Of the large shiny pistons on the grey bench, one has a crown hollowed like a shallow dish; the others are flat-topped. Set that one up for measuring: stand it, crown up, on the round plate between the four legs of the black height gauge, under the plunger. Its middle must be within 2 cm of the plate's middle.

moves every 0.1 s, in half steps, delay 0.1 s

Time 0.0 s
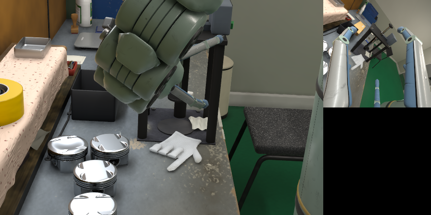C524 R507576477518525595597511479182t500400692i595469692m559581692r441581692l405469692e519512401

hold
R495502503498504501500t500503501i496501501m497497501r503497501l504501501
R488506507493508504500t500510503i485505504m491488504r509488504l515505504
R482508512489512510500t500504500i496501500m497496500r503496500l504501500e467482522
R478508513486516513500t500503500i496501501m497496501r503496501l504501501e458472524
R478508513486518515500t500511502i485505503m491487503r509487503l515505503e458474532
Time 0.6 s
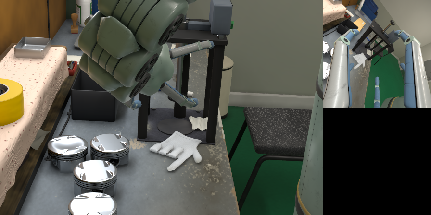C524 R505578479523532592595514471171t500406693i586472693m553573693r447573693l414472693e515510405

R477510515485518517500t500501499i500500498m500500498r500500498l500500498e467476539
R477510515487518519500t500501498i503499497l497499497
R477512515486520521500t500498497i507498496m504506496r496506496l493498496
R479514515486522523500t500504499i499500499m499499499r501499499l501500499
R481514516485522525500t500503500i499500500m499499500r501499500l501500500
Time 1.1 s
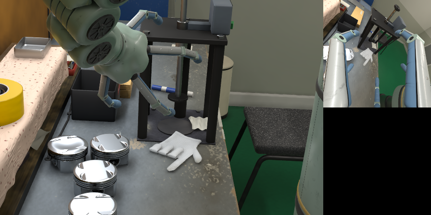C524 R499582482533548581584524451166t500411691i585472692m552572691r448572691l415472692e505504416

R480514513486522527500t500513502i484505503m490486503r510486503l516505503
R480516513486524527500t500503500i498501500m499498500r501498500l502501500
R480516513487522525500t500501499i498501499m498498499r502498499l502501499
R480514513489522526500t500497499i501500498m501501498r499501498l499500498
R482516512488524528500t500501500
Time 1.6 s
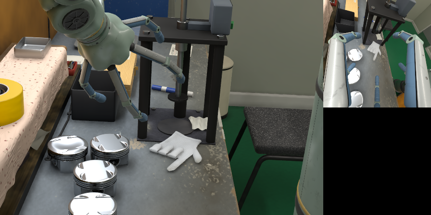C524 R494587485535566567564535431152t500417691i579474692m548566692r452566692l421474692e501498428

R482516512488524528500t500504500i496501500m498497500r502497500l504501500
R482516512489524526500t500506500i496501500m498497500r502497500l504501500
R482516512491522527500i496501500m498497500r502497500l504501500
R482516514490524528500t500503500i496501500m497496500r503496500l504501500
R484516512490524528500t500502500i497501500l503501500
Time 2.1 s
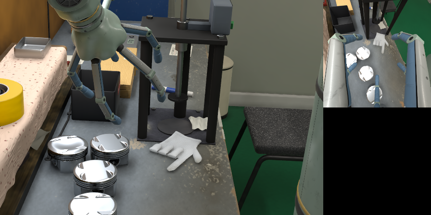C524 R488593487530580552536541416141t500423692i572476691m545562691r455562691l428476691e500493439

R482518512490522528500t500502500i496501500m498497500r502497500l504501500
R484520512491522527500t500503500m498497500r502497500
R482518512490522528500t500504500i496501500m498497500r502497500l504501500
R484520512490524528500t500504500i497501500m498497500r502497500l503501500
R486520513492524529500t500503500i496501500m498497500r502497500l504501500
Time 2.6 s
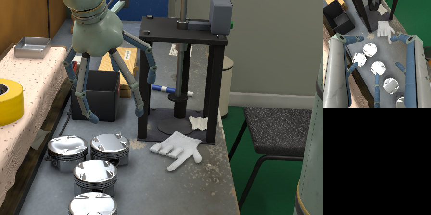C524 R483598490518590539506539408130t500428691i567478691m541557691r459557691l433478691e502489448

R482520512492522529500t500503500i497501500m498497500r502497500l503501500
R480518511490520530500t500503500i496501500m498497500r502497500l504501500
R484520514490520530500t500504500i497501500m498497500r502497500l503501500
R486520515490520530500i496501500m498497500r502497500l504501500
R482522512488520530500t500503500i497501500m498497500r502497500l503501500
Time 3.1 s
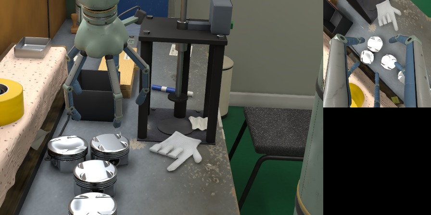C524 R477604493500596529477528407119t500433691i562480691m538553691r462553691l438480691e506487457

R482526514484520527500t500503500i496501500m498497500r502497500l504501500
R477526517483522526500t500504500i497501500m498497500r502497500l503501500
R474530518483524524500t500504500i496501500m498497500r502497500l504501500
R473534517484524523500t500503500i497501500m498497500r502497500l503501500
R466536520486524523500t500503500l503501500
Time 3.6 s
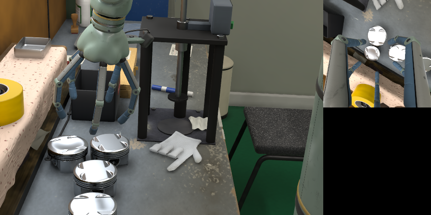C524 R470612496482597517453507412109t500439691i557481691m535549691r465549691l443481691e509490469

R463538521488526522500t500499500i498501500m499498500r501498500
R466534520491522518500t500507499i488504499m493490499r507490499l512504499
R473528516494516515500t500502500i499500500m500499500r500499500l501500500
R483516510497510510500t500507500i494502500m496495500r504495500l506502500
Rt500498501i506498501m504505501r496505501l494498501
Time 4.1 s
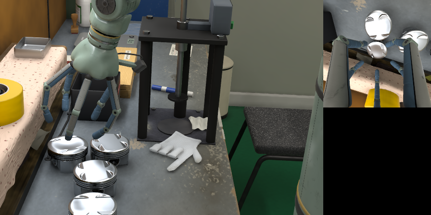C524 R461621501470594513437490423096t500443691i551484691m531543691r469543691l450484691e509500480

hold
Rt500497500
Ri501500500m501501500r499501500
R498512501
R491530504499498502500
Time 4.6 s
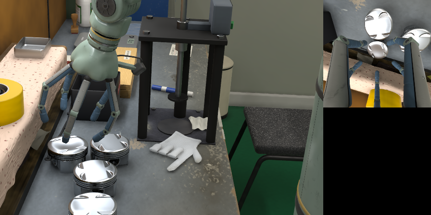C524 R460621501469594513436490424103t500442691i554482692m534546692r466546692l445482692e509501480

R490542506499496502500
R491546504
R491544504502498501500
R491546504
R495542503
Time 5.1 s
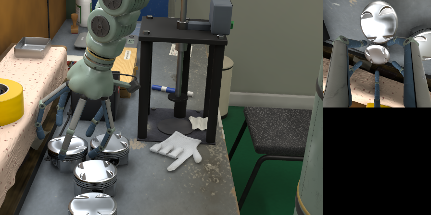C524 R458633502468594513438490422103t500442691i554482692m534546692r466546692l445482692e507511482

R498532501
R498522499
hold
R500500500
Rt500503500i497501500m498497500r502497500l503501500
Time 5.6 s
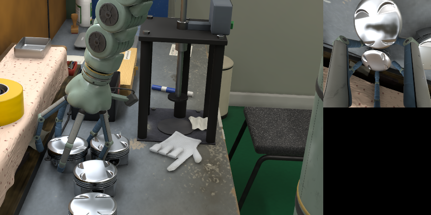C524 R457639503468594513438490422103t500442691i554482692m534546692r466546692l445482692e505519482

Rt500509500i492503500m495493500r505493500l508503500
Rt500512500i489504500m493490500r507490500l511504500
Rt500512500i489504500m493490500r507490500l511504500
Rt500507499i489504498m494491498r507491498l511504498
Rt500517496i471510493m484477493r517476493l529509493
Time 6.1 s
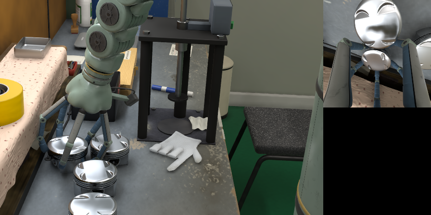C524 R457639503468594513438490422082t500454692i548485692m528538692r472539692l453485692e505519482

Rt500530491i454515485m473463485r528462485l546515485
Rt500531491i452516484m473462485r529461484l548515484
hold
hold
R500478500t500529492i454515485r528462485l546515485
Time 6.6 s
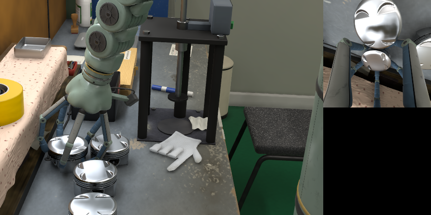C524 R457639503468594513438490422078t500456690i546485691m526536691r473538691l454485691e505519482

R500456500
R502438501
R510434501500504500500t500534490i450516483m471460483r530458483l550516483
R525440507498514499500
R544458512498522499500
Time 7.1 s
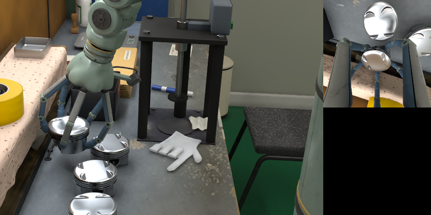C524 R458626503468594514436489424078t500456690i546485691m526536691r473538691l455485691e507508481

R561482519500530500500
R575500520500536500500t500533491i451516484m472461484r529459484l549516484
R577506523500538500500
R575506522500538500500
R575508522499538498500t500532491i452516484r529460484l548516484
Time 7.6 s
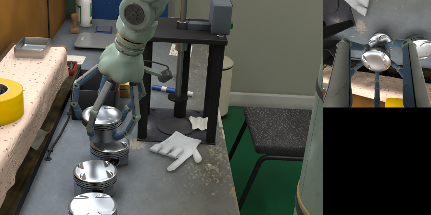C524 R477623509473593523416489447078t500456691i546485691m526536691r473538691l455485691e513500479

R575506522501538498500
R575504522500538500500m472462485l547515485
R575504520500538500500
R570504523500538500500
R575506522501538498500
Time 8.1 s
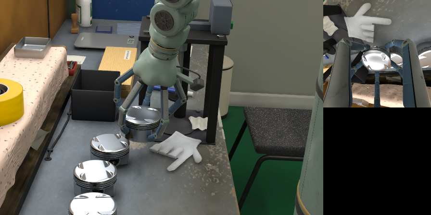C524 R498625515482593530403488480078t500456690i546485691m526536691r473538691l454485691e517501477

R570508523501538498500
R561512527502538499500
R548518536502536499500
R533522540501534498500
R515522535500526500500
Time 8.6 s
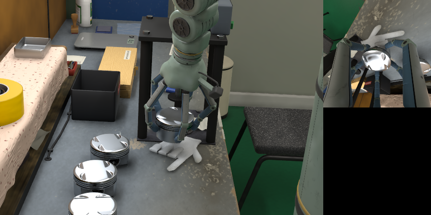C524 R515629524494593535402489514078t500456690i546485691m526536691r473538691l455485691e520504479

R503520526500516500500
R501512513500508500500
R503504503500504500500
hold
hold
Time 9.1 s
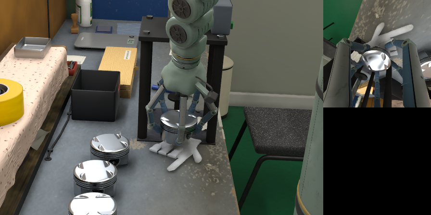C524 R517632528499593536404489526078t500456690i546485691m526536691r473538691l455485691e523511478

hold
hold
R498500499
hold
R498498499
hold
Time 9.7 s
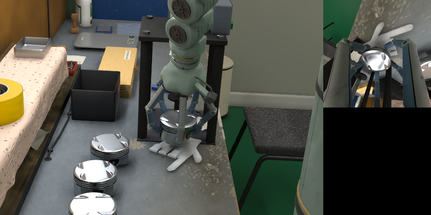C524 R516632528499593536404489526078t500456690i546485691m526536691r473538691l455485691e523511478

hold
hold
R500500515e508504515
R499504529e517508527
R502506538e525510538
R500506537500498500500e526510542
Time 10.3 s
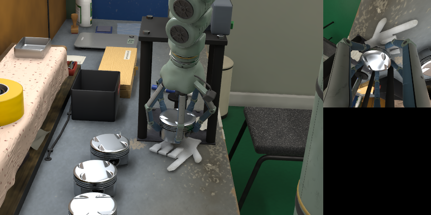C524 R516633532499593536404489526078t500456690i546485691m526536691r473538691l455485691e525512481

R500504537e523508544
R499506535e518508542
R499508527e512510534
R500510516e510512525
R498512506e507512514
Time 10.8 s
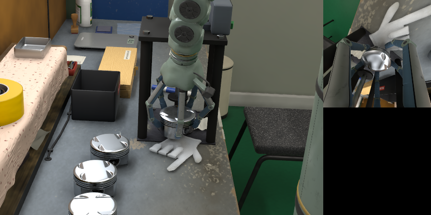C524 R516635541499593536404489525078t500456690i546485691m526536691r473538691l455485691e530515492

R498514501t500524494i463512490m479471490r522469490l537512490e504512509
Rt500508499i487504498m493490498r508489498l513504498
Rt500499500i501500500m500501500r500501500l499500500
Rt500499500m501501500r499501500
Rt500499500i501500500m501501500r499501500l499500500
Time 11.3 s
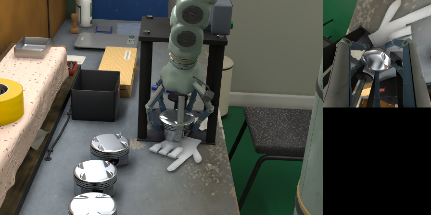C524 R516637541498593536404489525082t500454691i547485691m527538691r472539692l453485691e532517494

Rt500499500i501500500m501501500r499501500l499500500
Rt500494500i505499500m504505500r497504500l495498500
Rt500492500i506498500r496505500l494498500
Ri504499500r498503500l496499500
Rt500498500i500500501l501500500
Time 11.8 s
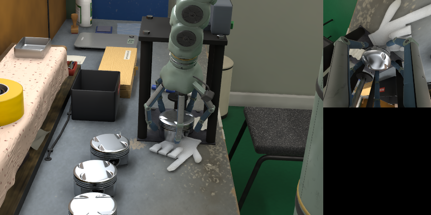C524 R516637541498593536404489525095t500447691i553483691m531543691r468544692l447483691e532517494

Ri498501500
Rl501500500
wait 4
R502500501
hold
hold
hold
R501486498e481484493
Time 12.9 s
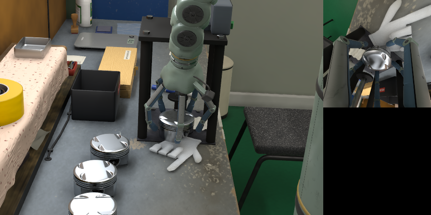C524 R516637541498593536404489525096t500446691i551483691m531543691r468544692l448483691e532517494

R500474492e467470485
R499476473e461470475
R499486458499500498500t500502501i498501500m499499500r502498500l502501500e468478466
R501494449497502497500t500505500i493502499m496494499r504494499l507502499
R498496448494504498500t500502500i498501500m499498500r501498500l502501500
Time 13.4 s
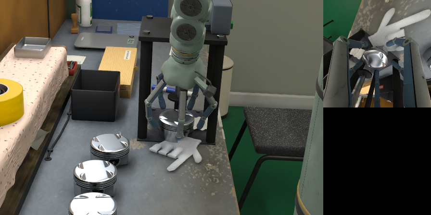C524 R516633536498594535404489525095t500446691i551483691m531543691r468544692l448483691e525511489

R501498449494504498500t500502500i497501500m498497500r502497500l503501500
R499500450494504498500t500511499i487504499m492489499r508489499l513504499
R500504452494506498500t500502500i498501500m499498500r501498500l502501500
R503510459494506498500t500501500i499500500m499499500r501499500l501500500
R501520480t500499501i503499501r499502501l498499501
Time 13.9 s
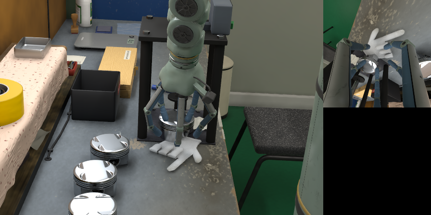C524 R516633522500595531405491529072t500456691i539487691m524533690r475534691l460487691e519508481

R500530500
R500524515t500502500
R503510521
R500502525
R497500526
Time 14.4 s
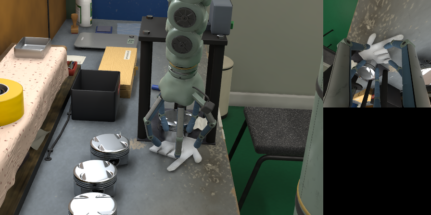C524 R517638522501596529405492531077t500455691i543486691m526536691r474536692l458486692e520513482

R499498527
R501498525
R503496521
R503494519r499501500
R503492521r498503500
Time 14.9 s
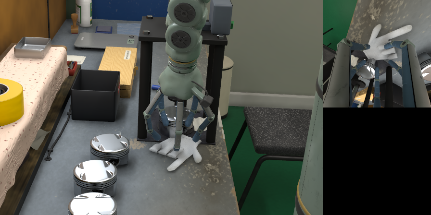C524 R516637528501596529405491530075t500455691i543486691m526536691r475534691l458486692e522512488

R502492523
R501494521r498503500
R500494516
R499496510
hold
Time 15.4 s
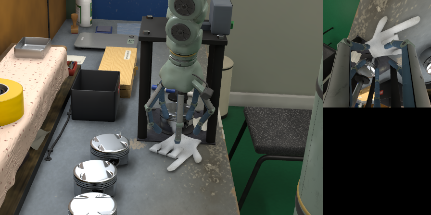C524 R517635534501596529405492530077t500455691i543486691m526536691r474536691l458486692e524511493

hold
R498494483501498502500t500498500i501500500m501501501l498499500
R499488467501494502500t500497500i503499500m502502501r499502500l496499500
R499482458502492501500t500496500i504499500m502503500r498502500l496499500
R500478461504492499500
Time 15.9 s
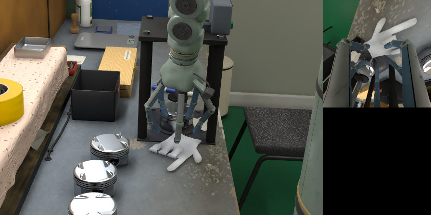C524 R516634531499595530405490528080t500454691i543486691m527538692r473537691l456486692e523509490

R497474464502490499500t500496500i504499500m503503500r498503500l496499500
R499474467502490499500t500498500l497499500
R497474472502490501500t500495500i505498500m503504500r497505500l495498500
R499474473500490500500t500498500i502499500m501502500r498502500l498499500
R500474471500488500500t500494500i505498500m503505500r497505500l494498500
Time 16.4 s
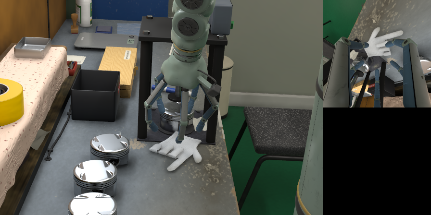C524 R516627521496594532402489519090t500449691i549484691m530542692r470541691l451484692e520503479

R497476472502488501500t500498500i502499500m501502500r499502500l497499500
R499476473502490499500t500494500i506498500m504505500r496505500l494498500
R499474473501490498500t500498500i503499500m501502500r499502500l498499500
R498474477500490500500t500494500i506498500m504505500r496505500l494498500
R499480479500492500500
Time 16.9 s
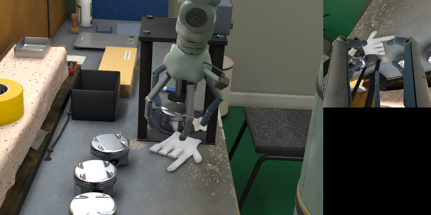C524 R515620514492594533401489509104t500442691i555482691m534547692r466547691l445482692e520496471

R502490486501494498500
hold
R498498499500500500500
hold
hold
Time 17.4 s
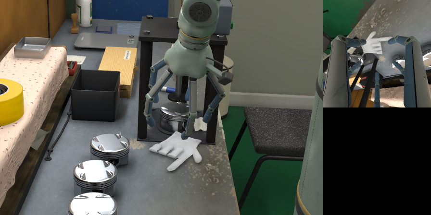C524 R515617511491594533401489504111t500438691i559481691m536550692r464550691l441481692e521493468

hold
hold
hold
hold
hold
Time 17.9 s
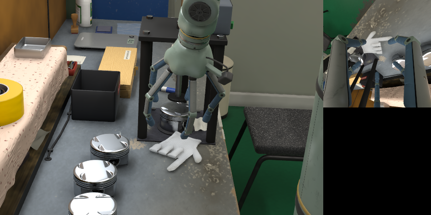C524 R515617511491594533401489504111t500438691i559481691m536550692r464550691l441481692e521493468

hold
hold
hold
hold
hold
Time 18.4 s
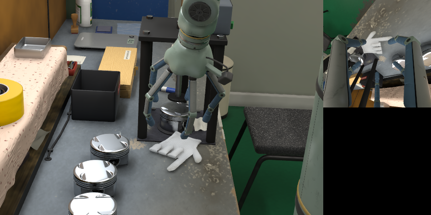C524 R515617511491594533401489505111t500438691i559481691m536550692r464550691l441481692e521493468

done
